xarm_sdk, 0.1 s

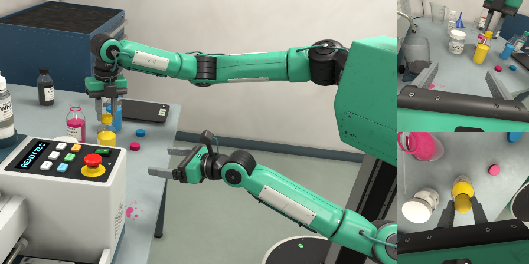R 622 -621 152, 0 0 -100, -98 20 1, 33. L 609 -356 131, 39 -89 -24, -91 -42 5, 96. Camera 1129 266 650, -64 -62 -46, -73 67 11
right.set_servo_cartesian([622.0, -621.1, 152.3, 179.7, 0.0, -101.5])
right.set_gripper_position(252)
left.set_servo_cartesian([608.6, -356.0, 131.0, 168.7, -75.9, -54.4])
left.set_gripper_position(742)

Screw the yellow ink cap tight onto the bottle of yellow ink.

right.set_servo_cartesian([621.2, -620.8, 149.7, 179.6, -0.7, -118.5])
right.set_gripper_position(175)
left.set_servo_cartesian([611.1, -366.3, 122.6, 170.9, -75.7, -55.8])
